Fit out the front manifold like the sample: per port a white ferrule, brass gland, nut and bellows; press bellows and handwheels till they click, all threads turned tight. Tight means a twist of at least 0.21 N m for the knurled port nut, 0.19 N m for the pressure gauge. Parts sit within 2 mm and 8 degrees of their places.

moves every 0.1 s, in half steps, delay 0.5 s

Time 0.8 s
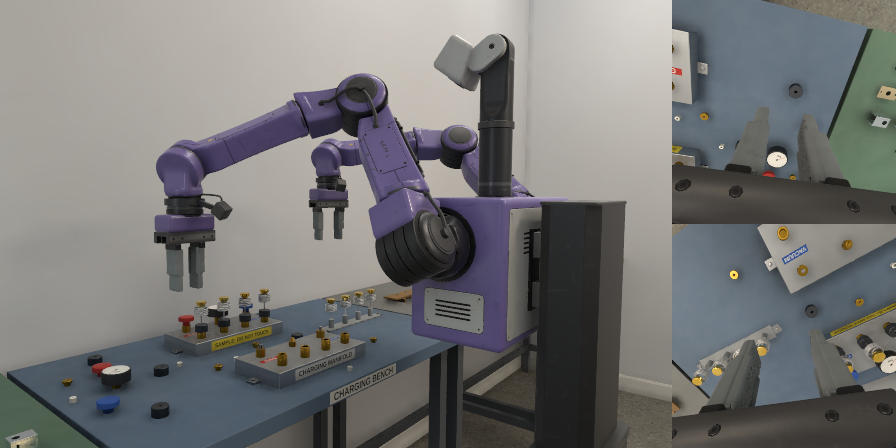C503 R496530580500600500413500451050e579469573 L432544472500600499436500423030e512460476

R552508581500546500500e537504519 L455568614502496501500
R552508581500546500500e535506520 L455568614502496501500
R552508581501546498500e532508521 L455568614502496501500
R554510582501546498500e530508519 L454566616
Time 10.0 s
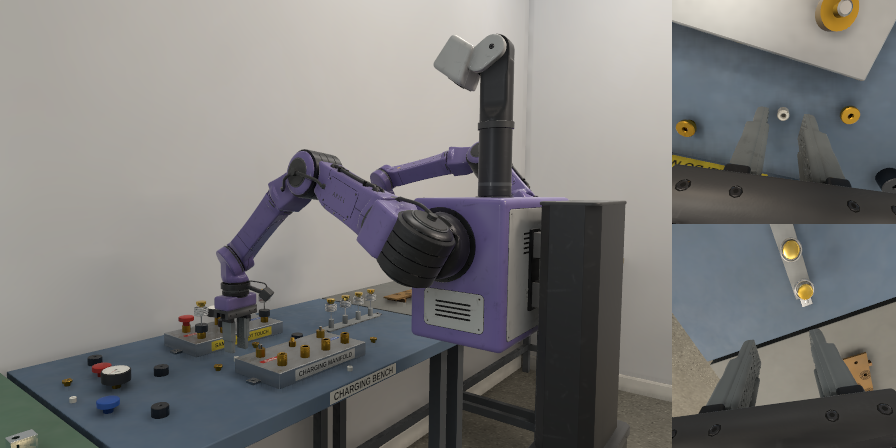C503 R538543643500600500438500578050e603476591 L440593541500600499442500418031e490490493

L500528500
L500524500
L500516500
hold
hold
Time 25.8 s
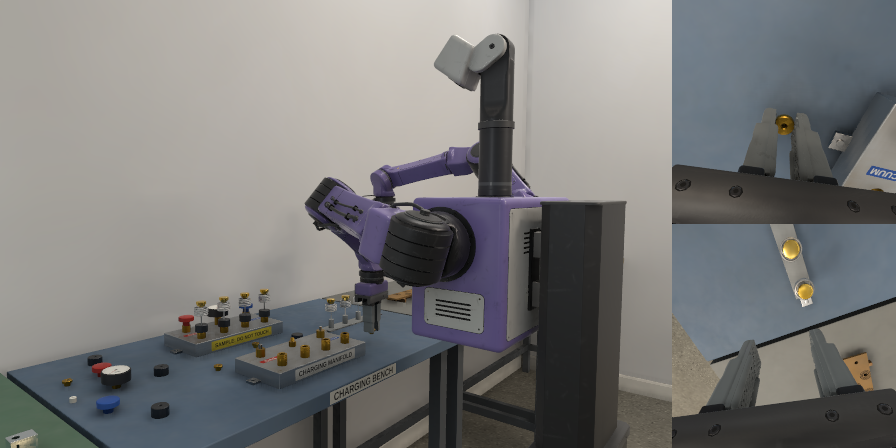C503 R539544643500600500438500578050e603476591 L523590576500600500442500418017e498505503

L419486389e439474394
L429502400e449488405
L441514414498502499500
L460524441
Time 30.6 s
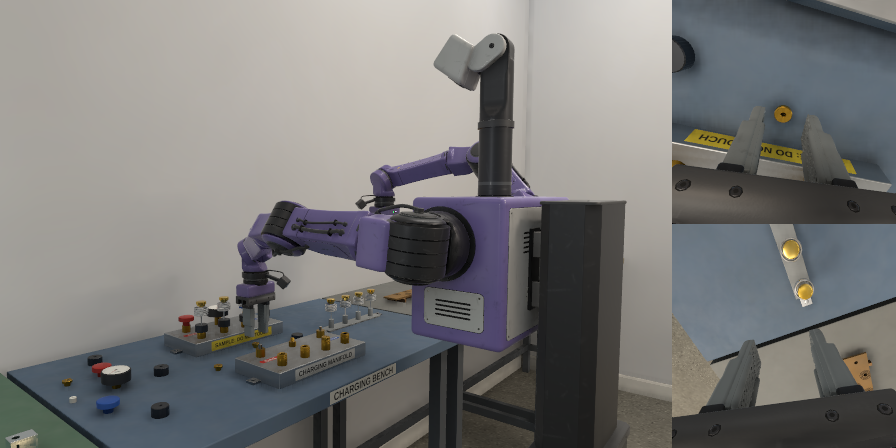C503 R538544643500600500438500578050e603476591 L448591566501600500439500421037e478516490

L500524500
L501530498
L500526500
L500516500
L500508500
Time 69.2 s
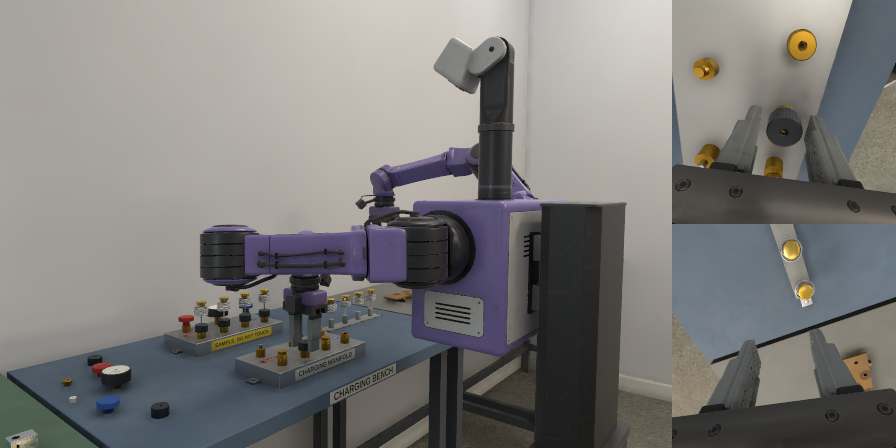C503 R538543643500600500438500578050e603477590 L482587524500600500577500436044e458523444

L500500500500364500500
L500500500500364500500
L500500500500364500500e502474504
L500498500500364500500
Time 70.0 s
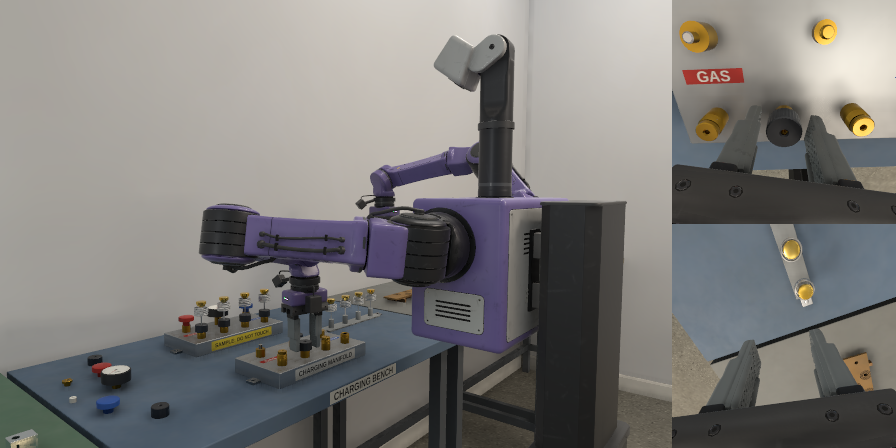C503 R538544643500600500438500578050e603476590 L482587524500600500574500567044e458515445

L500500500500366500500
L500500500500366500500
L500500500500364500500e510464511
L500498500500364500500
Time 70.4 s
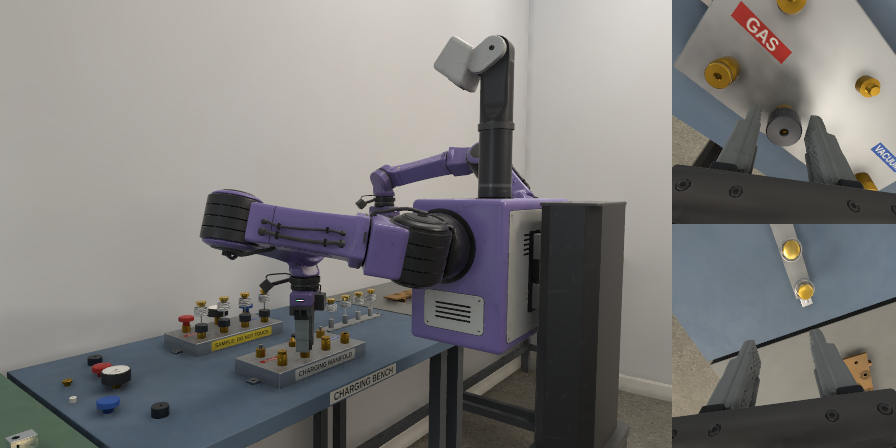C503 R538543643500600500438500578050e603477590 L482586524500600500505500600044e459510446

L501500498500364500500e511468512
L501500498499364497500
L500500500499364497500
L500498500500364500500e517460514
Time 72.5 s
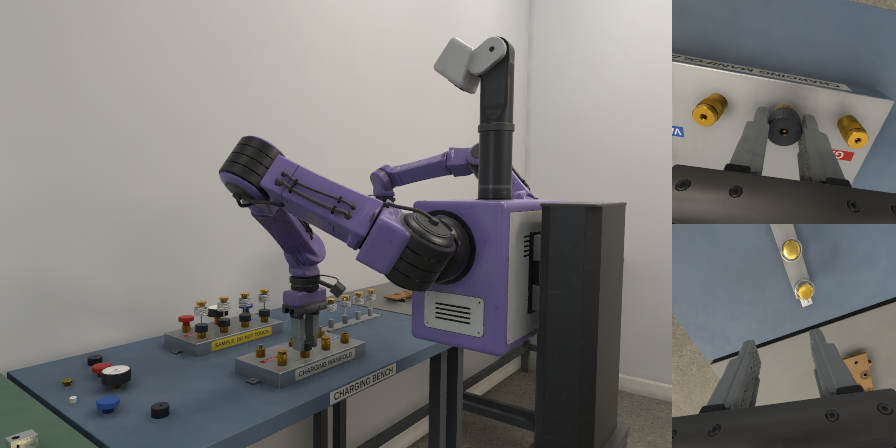C503 R538543643500600500438500578050e603477590 L482586524500600500434500425031e466490453

L500500500500632500500
L500500500500632500500e485540486
L500500500500632500500
L500500500500632500500
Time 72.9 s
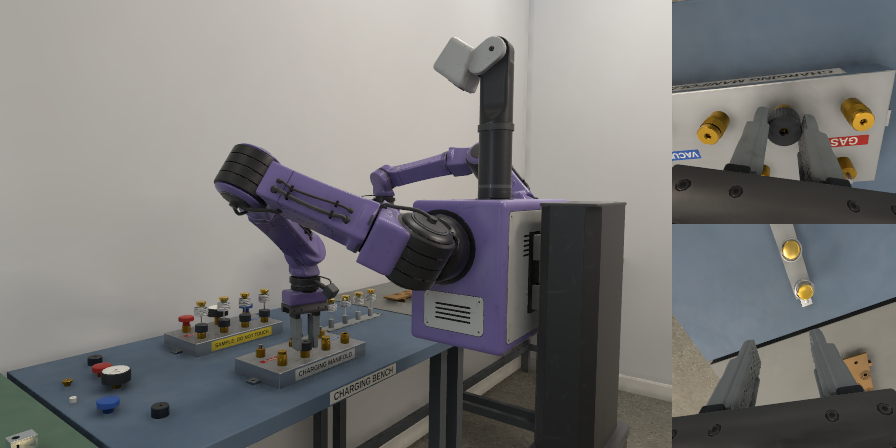C503 R538543643500600500438500578050e603477590 L482586524500600500407500463031e464495451

L500500500500632500500e490536489
L500500500500632500500
L500500500500632500500e490540486
L500500500500632500500
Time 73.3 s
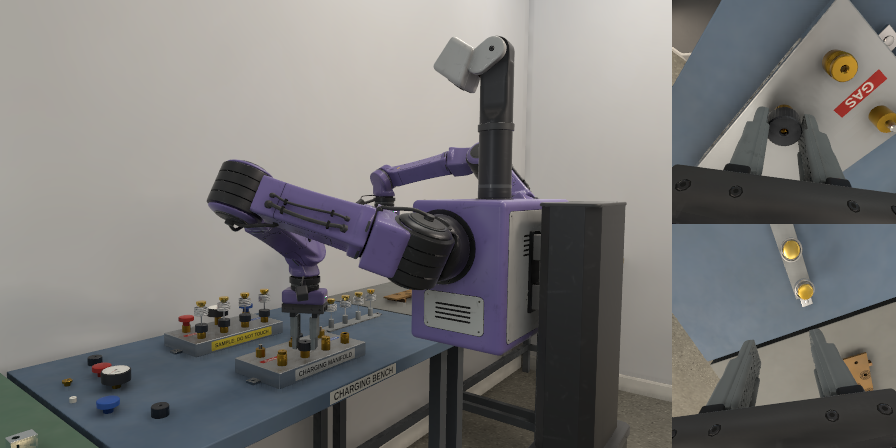C503 R538543643500600500438500578050e603477590 L483587524500600500404500529031e462500449

L500500500500632500500
L500500500500632500500e495528492
L500500500500632500500
L500500500500632500500e495536490
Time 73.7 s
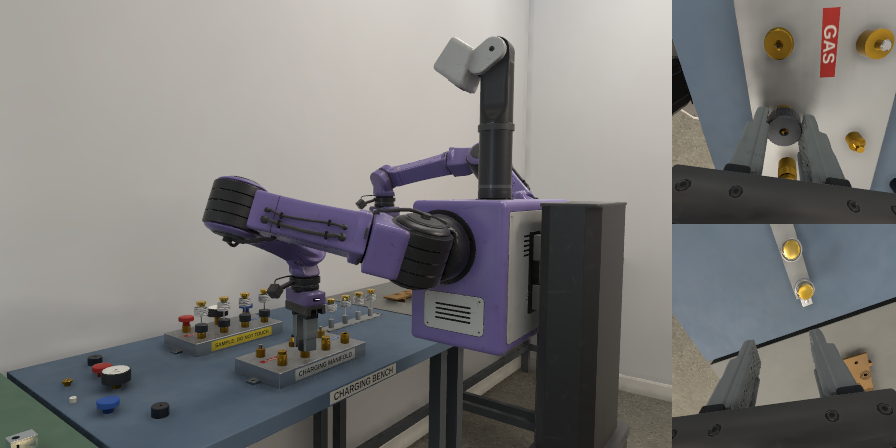C503 R538544643500600500438500578050e603477590 L483587524500600500451500587031e460506447

L500500500500628500500
L500500500500612500500
L500500500500590500500
L500500500500568500500
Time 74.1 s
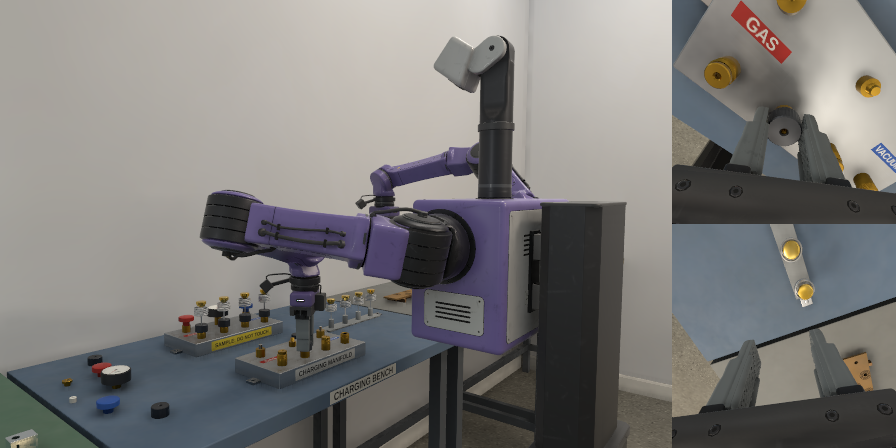C503 R538543643500600500438500578050e603477590 L483587524500600500524500597031e459511446

L500500500500552500500
L500500500500540500500
L500500500500532500500e499512497
L498500499500522500500
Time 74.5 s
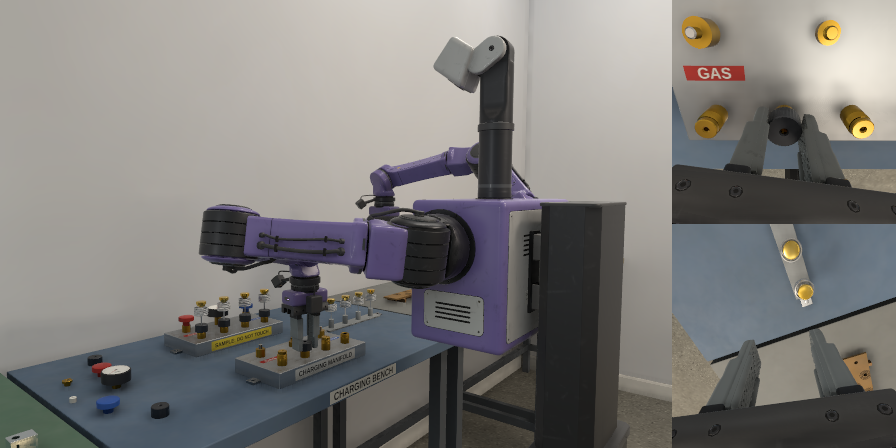C503 R538543643500600500438500578050e603477590 L483587524500600500586500550031e458517445

L498500499500514500500
L498500499500508500500
L500500500500508500500
hold
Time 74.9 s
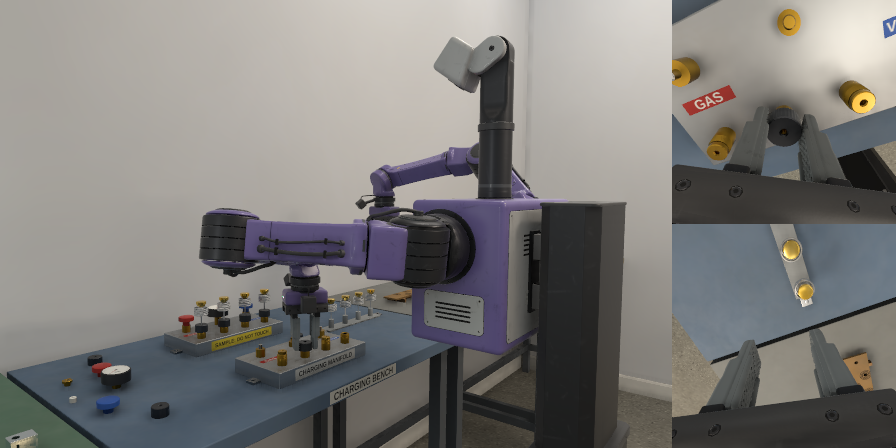C503 R538543643500600500438500578050e603477590 L482587524500600500597500526031e458518445

L498500499500506500500
hold
hold
hold
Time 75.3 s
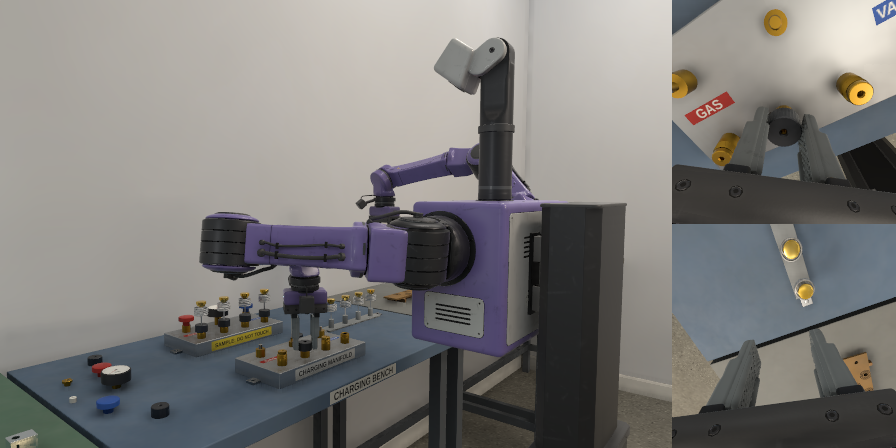C503 R539543643500600500438500578050e603477590 L483587524500600500599500516031e458519445

L498500499500510500500
L498500499500518500500
L498500499500522500500
L498500499500520500500
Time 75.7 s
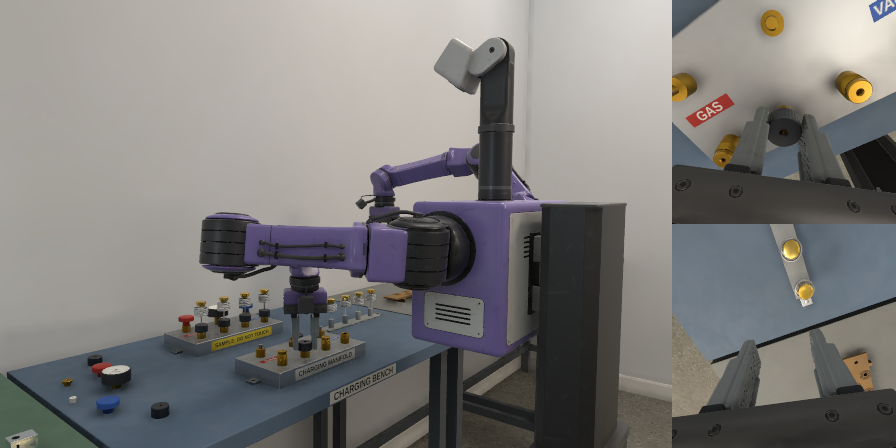C503 R539543643500600500438500578050e603477590 L483587524500600500599500513031e458519445

hold
hold
hold
hold
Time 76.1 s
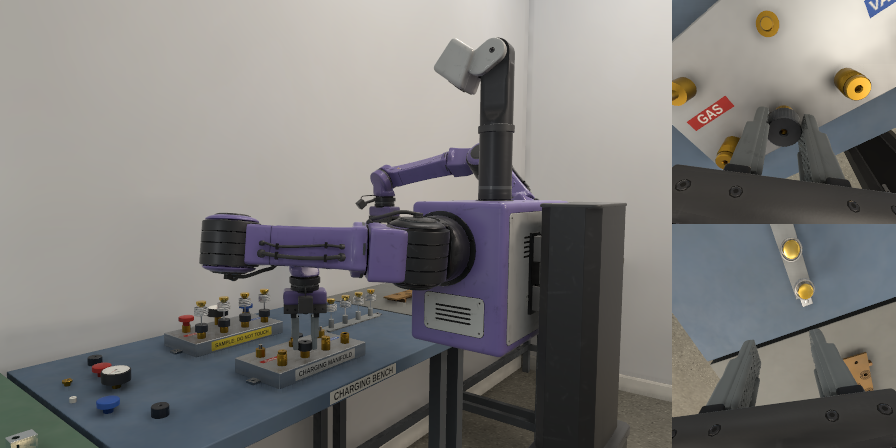C503 R539543643500600500438500578050e603477590 L483587524500600500600500508031e458519445

L498500499500506500500
L498500499500512500500
L498500499500522500500
L498500499500530500500
L498500499500532500500
L498500499500530500500
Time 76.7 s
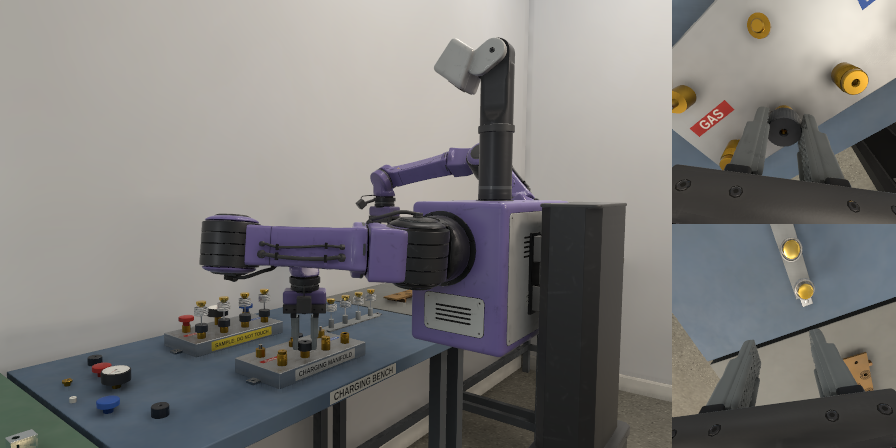C503 R539543643500600500438500578050e603477590 L483587524500600500600500501030e458519445

L498500499500524500500e498512499
L500500500500518500500
L500500500500512500500
L500500500500510500500
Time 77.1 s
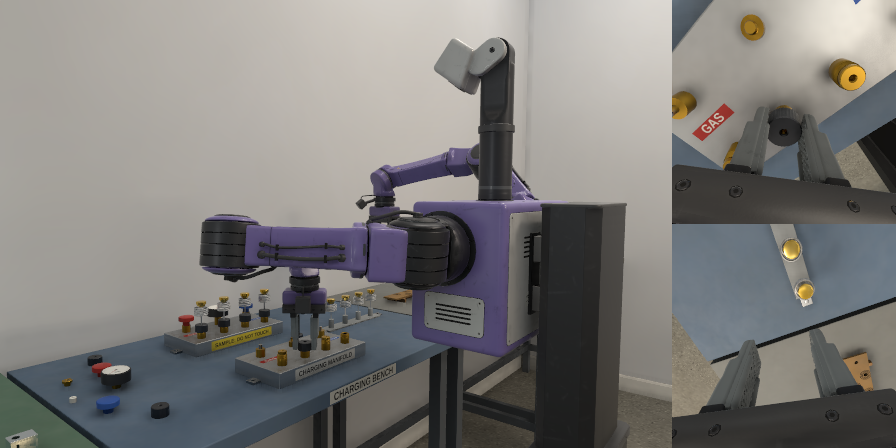C503 R539543643500600500438500578050e603477590 L483587524500600500600500493031e458520445

L500500500500510500500
hold
L500500500500508500500
hold
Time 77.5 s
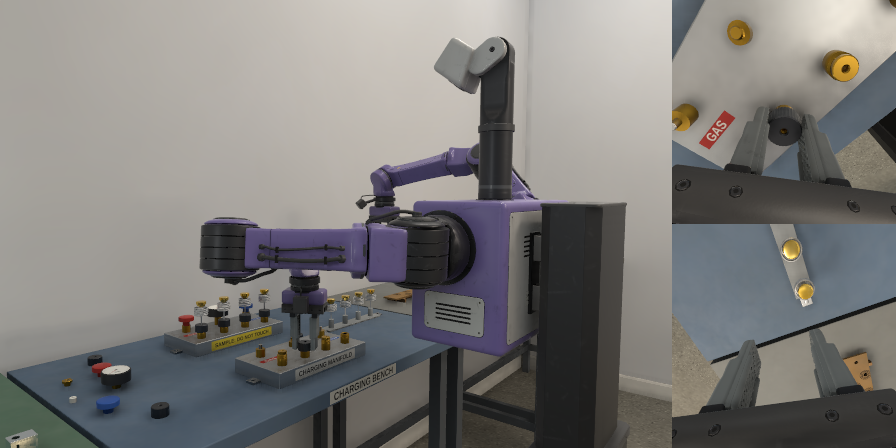C503 R538543643500600500438500578050e603477590 L483587524500600500598500481031e458521444

hold
hold
L500500500500502500519
hold
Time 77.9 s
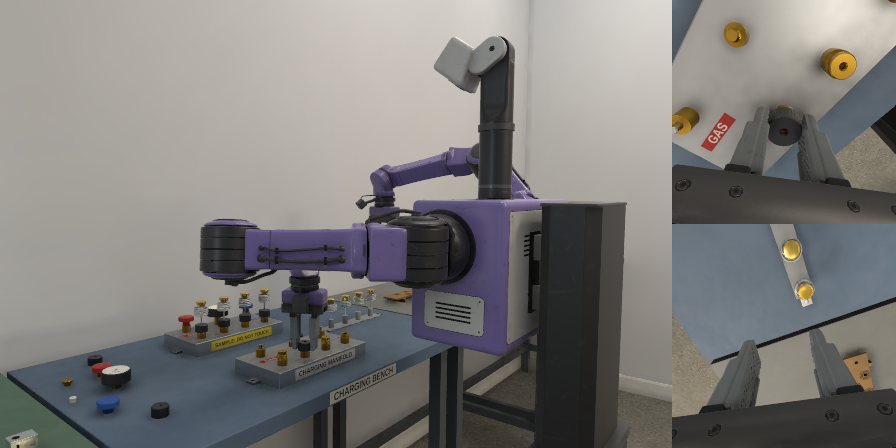C503 R538543643500600500438500578050e603477590 L483587524500600500597500477031e458521444

hold
hold
hold
hold
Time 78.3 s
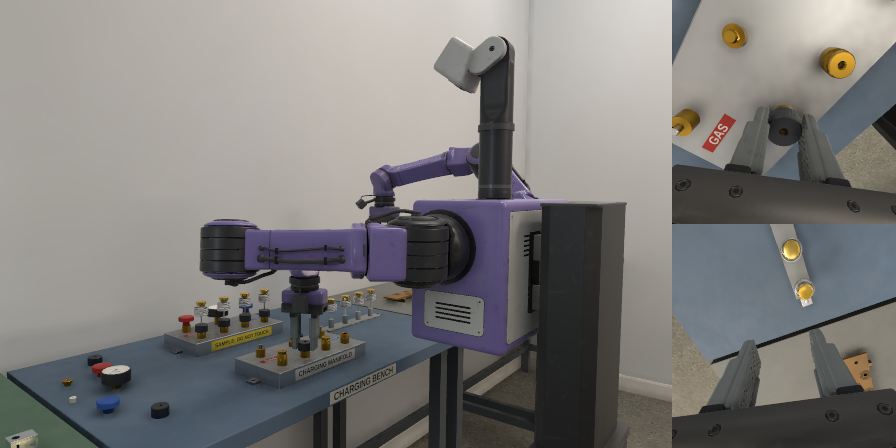C503 R538543643500600500438500578050e603477590 L483587524500600500597500475031e458521444

L498486499500498500500
L497460498500492500500
L485440486502482501500
L467432469502470501500
L447446449500460500500
L429468433500454500500e507490419
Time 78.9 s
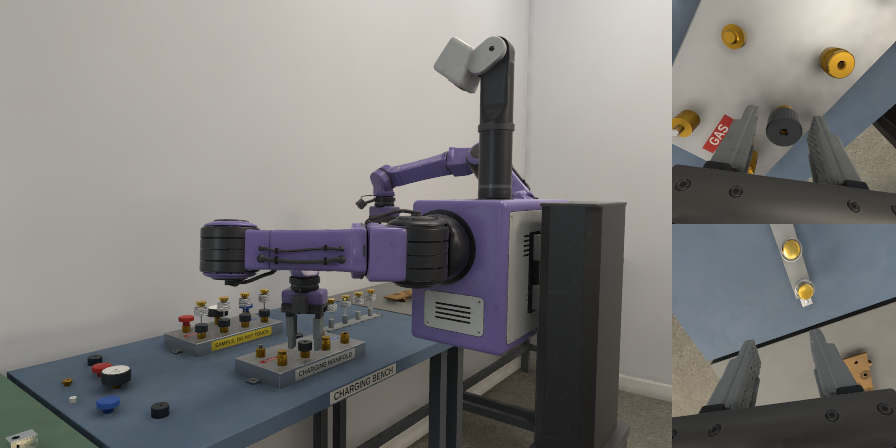C503 R538543643500600500438500578050e603477590 L483587524500600500597500475050e458521445

L420490425498452499500
L415502422498452499500
L415508422498454499500
L415512422500454500500
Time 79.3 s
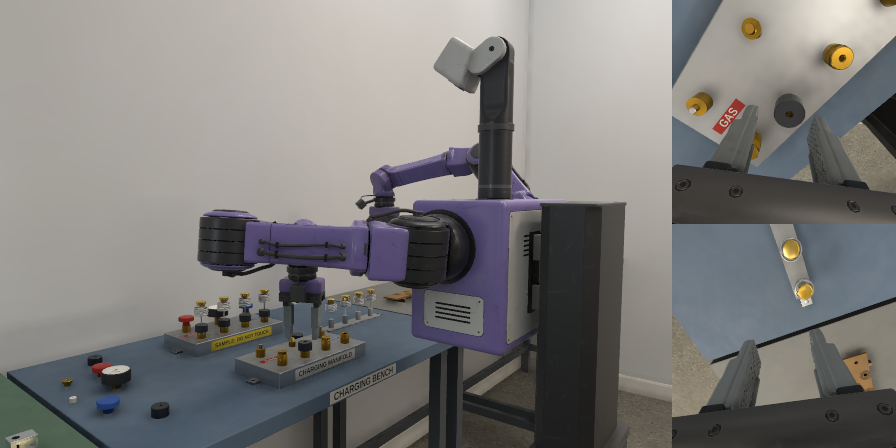C503 R539544643500600500438500578050e603477590 L479577521500600500599500486050e458515438

L415516422499454502500
L415520422499454502500
L417524423499452502500
L417524423500452500500e523520446
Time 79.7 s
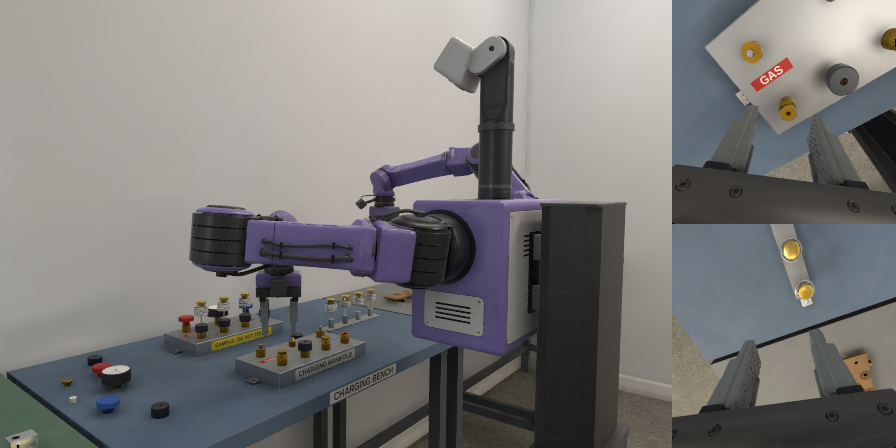C503 R538543643500600500438500578050e603477590 L468575511500600500599500510050e459516427

L417524423500452500500
L417526423500454500500
L417524423499454502500
L417526423499454502500
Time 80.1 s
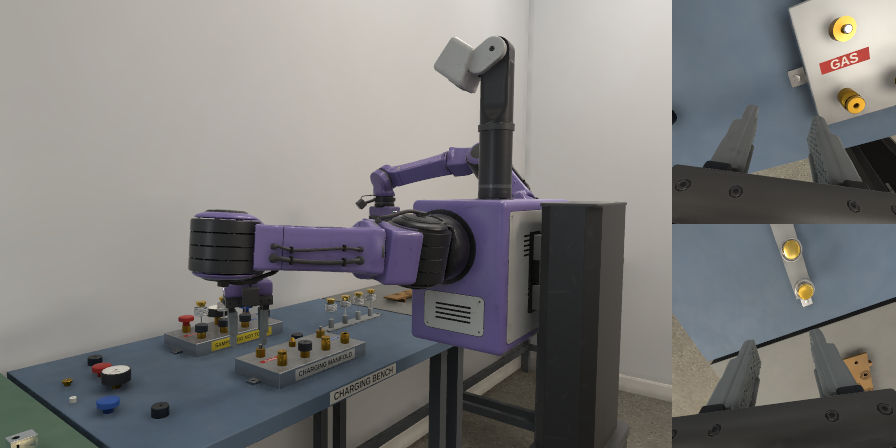C503 R538543643500600500438500578050e603477590 L453578498500600500593500536050e463517415

L420526425499454502500
L426530431500452500500
L443534444500454500500
L462536463500452500500
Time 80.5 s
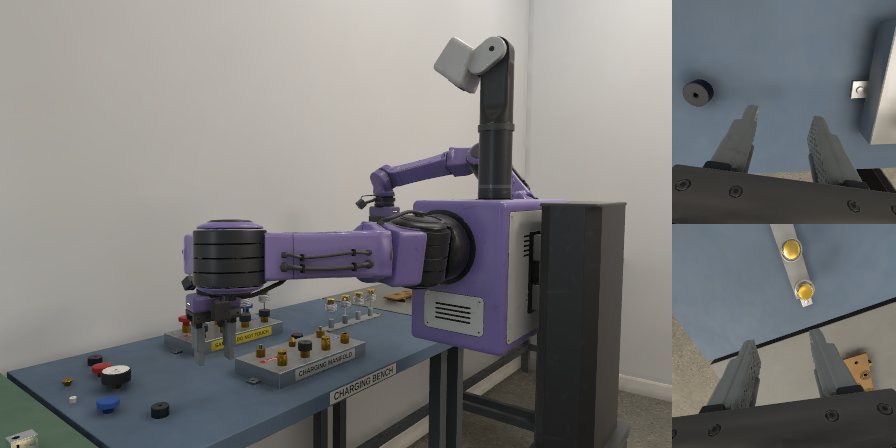C503 R538543643500600500438500578050e603477590 L437582484500600501578499563050e467520405

L480530480499462502500
L491518492499476502500
hold
hold
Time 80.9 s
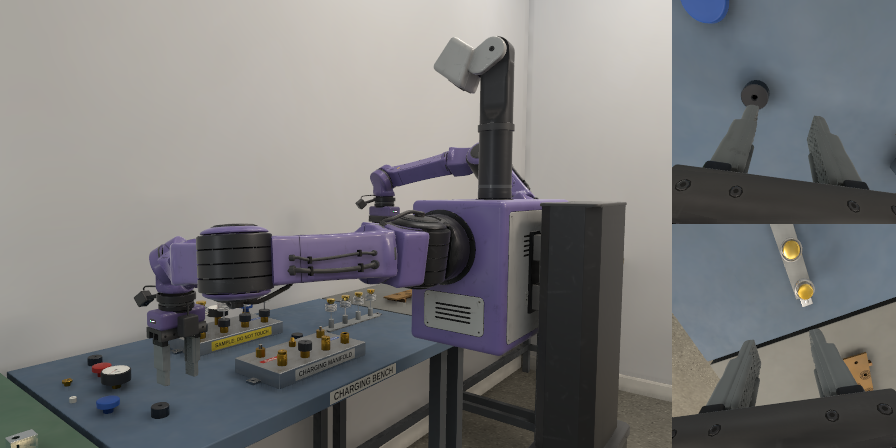C503 R538543643500600500438500578050e603477590 L425586473500600500560500580050e469521402

hold
L502518501
L503534499
L503542499
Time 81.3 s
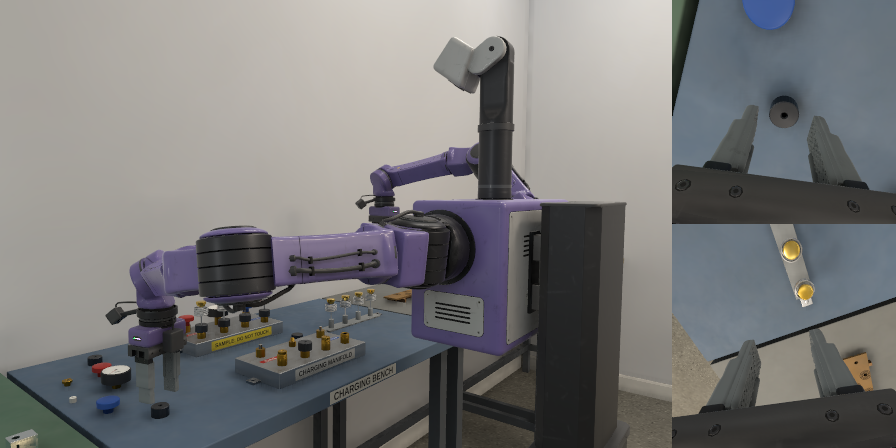C503 R538543643500600500438500578050e603477590 L420591468500600500541500591050e469521402

L502536501
L502522501
hold
hold
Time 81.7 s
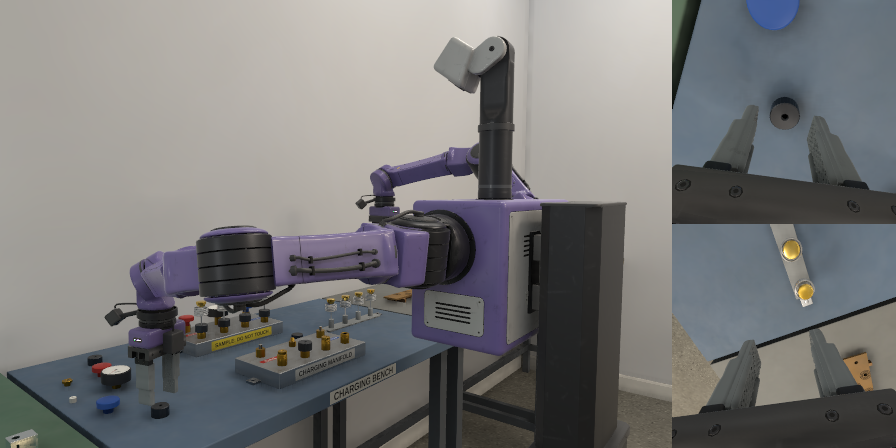C503 R538543643500600500438500578050e603477590 L420592468500600500539500592050e469521402

L500500500
hold
hold
L500500500500500500460
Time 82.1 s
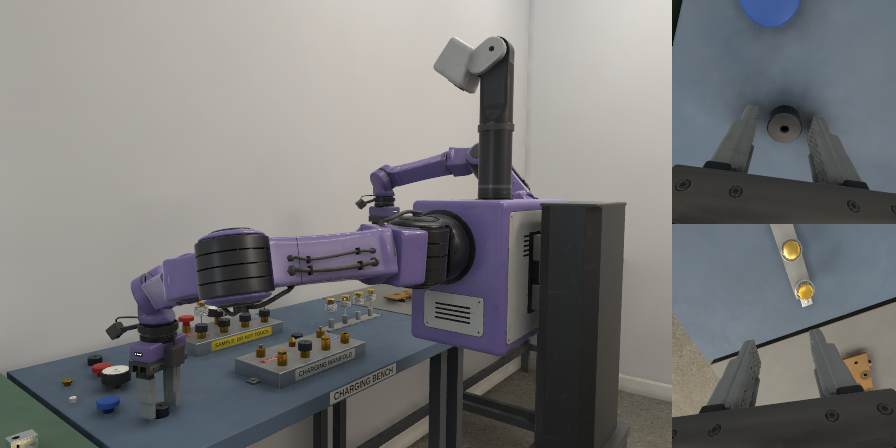C503 R538543643500600500438500578050e603477590 L420598468500600500539500592050e468522403

L500500500500500500460
L500500500500500500460
L500500500500500500490
L500500500500500500490
L500500500500500500490
hold
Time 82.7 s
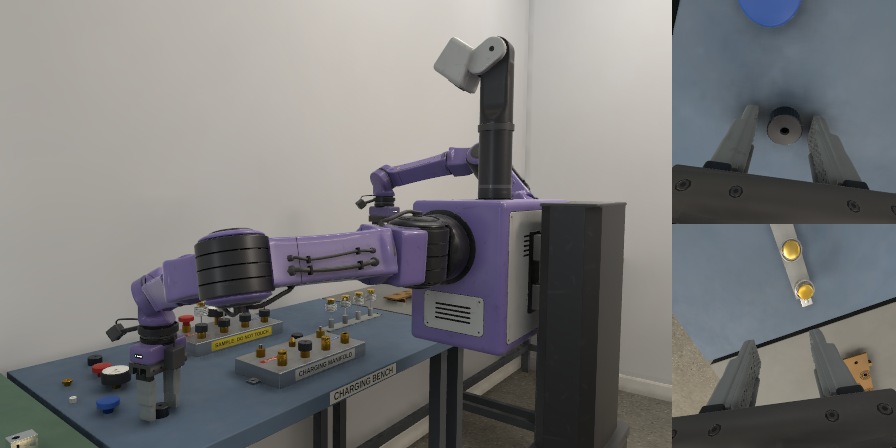C503 R538543643500600500438500578050e603477590 L420599468500600500539500592035e468522403

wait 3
L503478502500488500500
L509456508500474500500
L529436526500464500500
L553432543500458500500
L576442563501458498500
L586454574501456498500e488496516
L591462580499458497500e485492526
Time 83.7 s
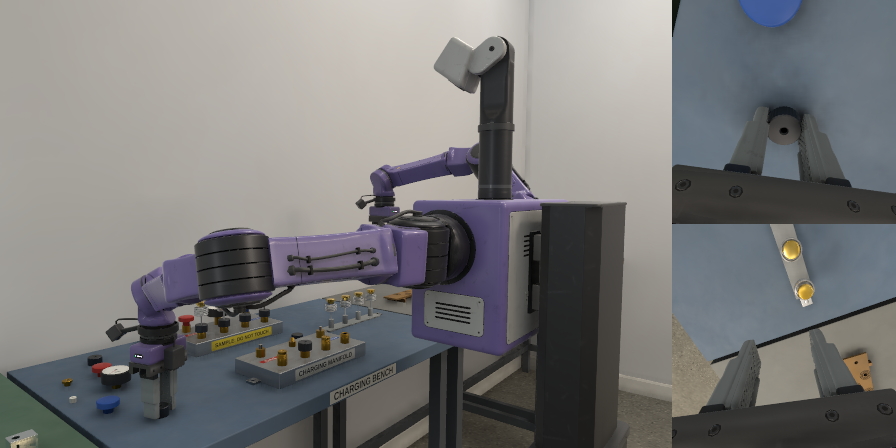C503 R538543643500600500438500578050e603477590 L420598468500600500538500592031e468522403

L593466581499456497500e480490535
L595466582500456500500
L597466582500456500500
L597466582500458500500
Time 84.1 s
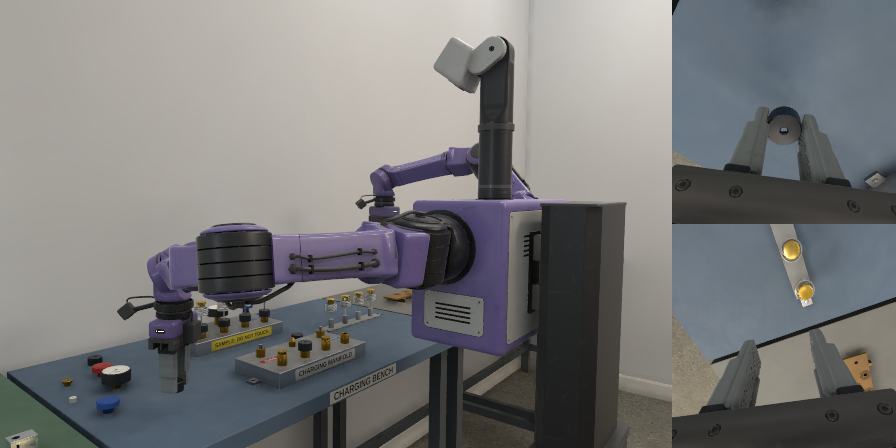C503 R538543643500600500438500578050e603477590 L429587476499600500514500599031e468520403

L596468581501458498500
L592472578501456498500
L589480576501456498500e480472572
L577498566501456498500e483482567
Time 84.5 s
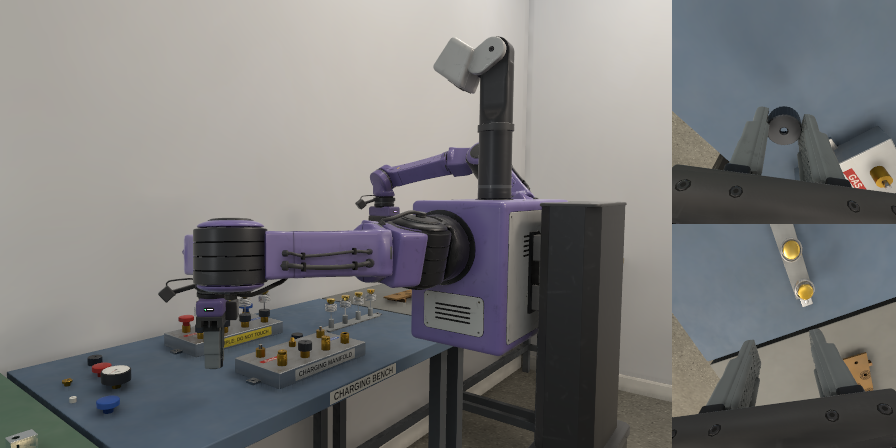C503 R538543643500600500438500578050e603477590 L443582488500600500492500600031e466518407

L560516551501456498500e487496558
L537528531501456498500
L519532515500460500500
L507524504500472500500
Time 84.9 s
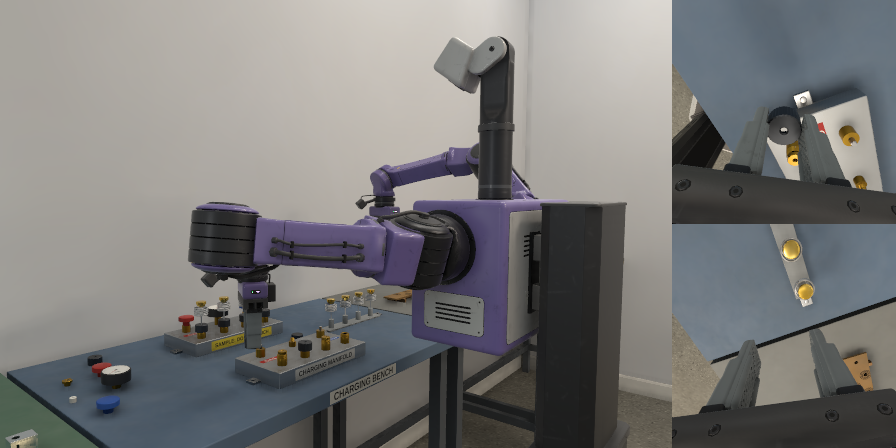C503 R538543643500600500438500578050e603477590 L459576501500600500467500595031e462513417

hold
L500504500500494500500
hold
hold
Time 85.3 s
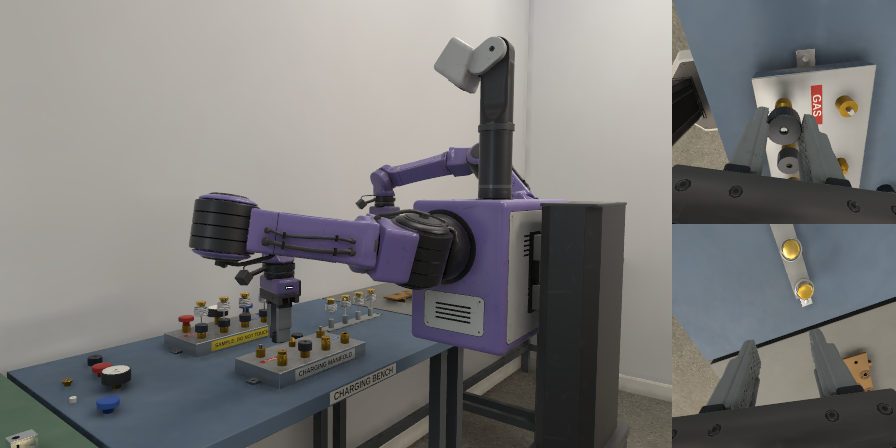C503 R538543643500600500438500578050e603477590 L470578510500600500444500583031e460511427

hold
L500508500
L500518500
L501526498
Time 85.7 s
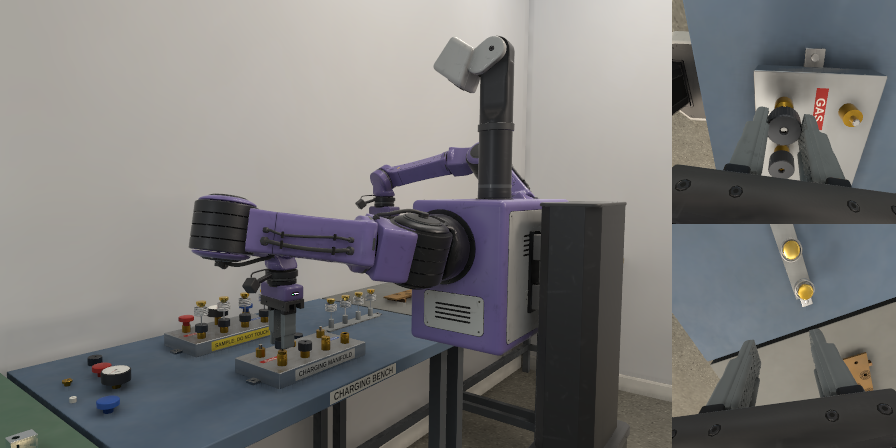C503 R538543643500600500438500578050e603477590 L471581511500600500434500575031e459512429

L500526500
L500518500
hold
hold
hold
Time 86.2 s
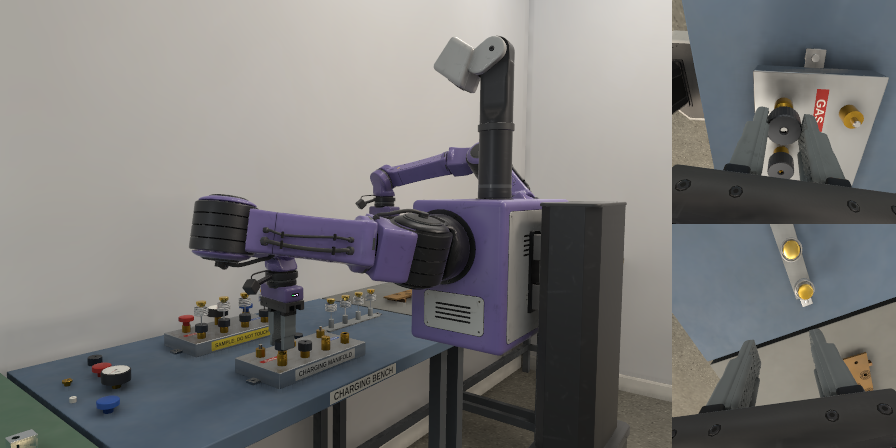C503 R538543643500600500438500578050e603477590 L471582511500600500434500575031e459512429

L500504500500544500500
L500504500500588500500e499516494
L500504500500622500500
L500504500500634500500e498526492
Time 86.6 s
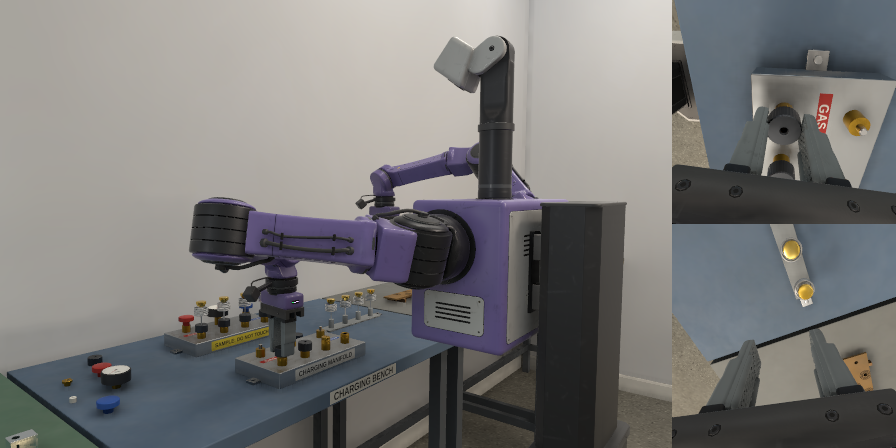C503 R538543643500600500438500578050e603477590 L471585511500600500434500575031e459513430

L500504500500638500500
L500504500500640500500
L500504500500640500500e499526494
L500504500500640500500
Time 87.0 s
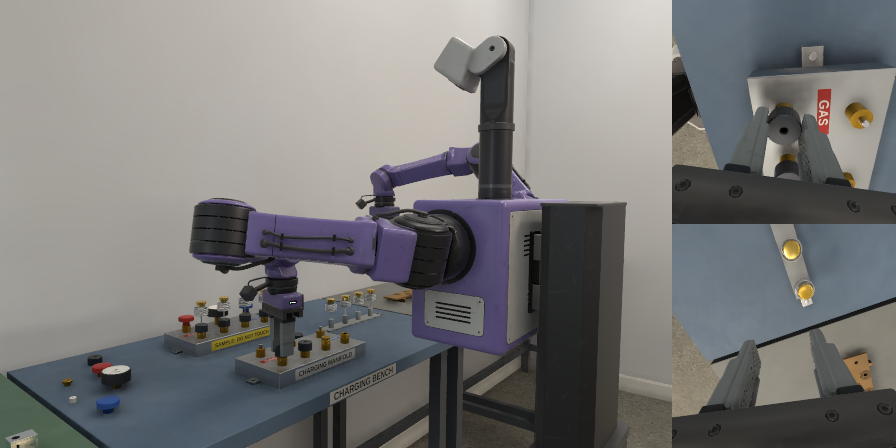C503 R538543643500600500438500578050e603477590 L471585511500600500450500587031e459514429

L500504500500640500500
L500504500500640500500
L500504500500640500500e502524497
L500504500500638500500
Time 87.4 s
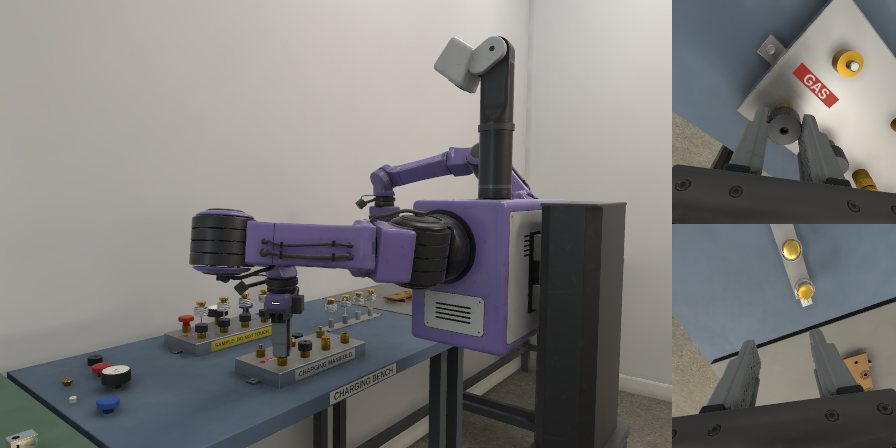C503 R538543643500600500438500578050e603477590 L471585511500600500535500594031e459518429

L500504500500638500500
L500504500500632500500
L500504500500596500500e501516498
hold
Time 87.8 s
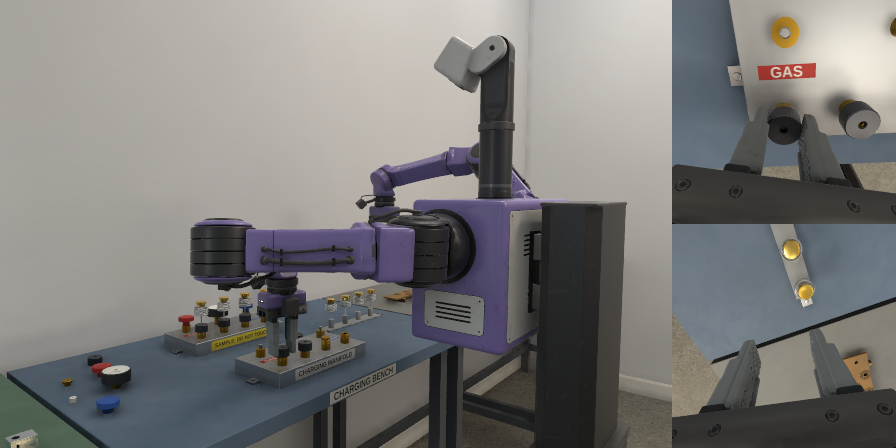C503 R538543643500600500438500578050e603477590 L471585511500600500587500549031e459520429

hold
hold
hold
L500504500500502500500
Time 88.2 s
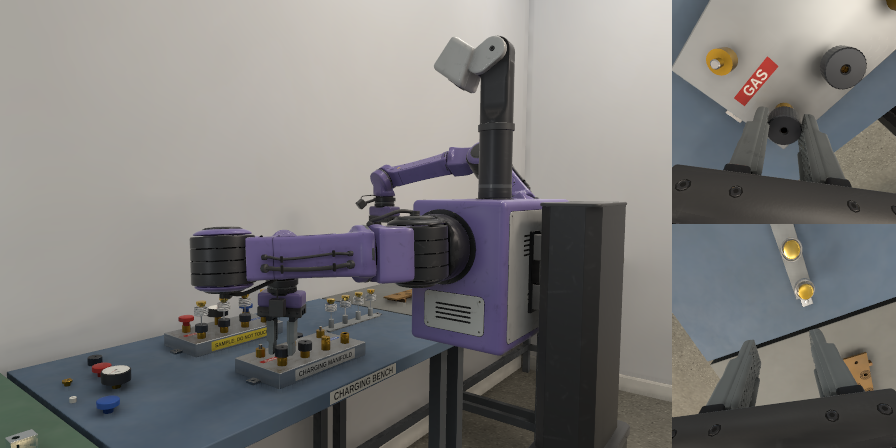C503 R538543643500600500438500578050e603477590 L471585511500600500596500473031e459523428

hold
hold
hold
L500500500
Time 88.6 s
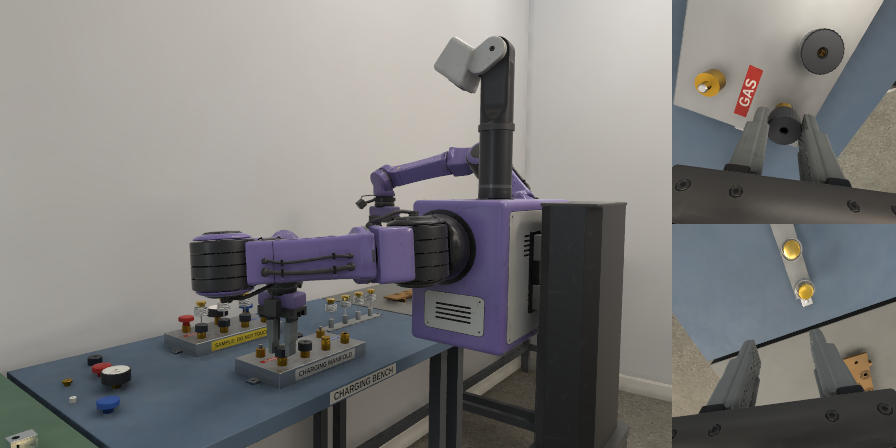C503 R539543643500600500438500578050e603477590 L471585511500600500588500452031e459525428

hold
hold
hold
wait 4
L500500500500500500513
